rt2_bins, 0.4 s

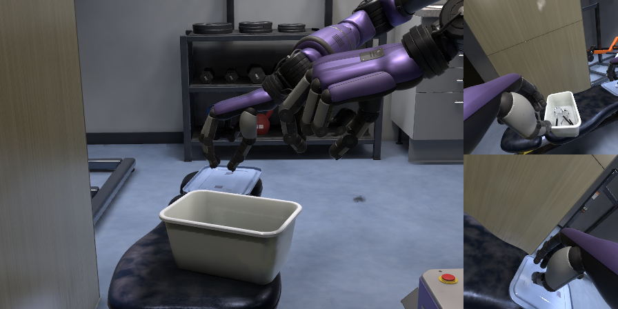R 865 -372 528, 21 -1 -98, 96 -20 21, 24, tips 26 57 217, 42 107 220, 11 107 219, -17 71 115, -37 68 104. L 662 197 735, 26 -31 -91, -96 0 -27, 45, tips 26 -46 218, 41 -117 220, 11 -118 219, -17 -70 115, -37 -69 104. Camera 806 1301 1031, 2 -96 -28, -100 -2 -2

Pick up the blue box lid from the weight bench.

0 134 112 114 129 139 128 218 128 128 128 128 128 128 128 128 128 128 128 128 128 128 128 128 128 128 128 128 128 186 128 128 128 128 128 128 128 128 128 128 128 128 128 128 128
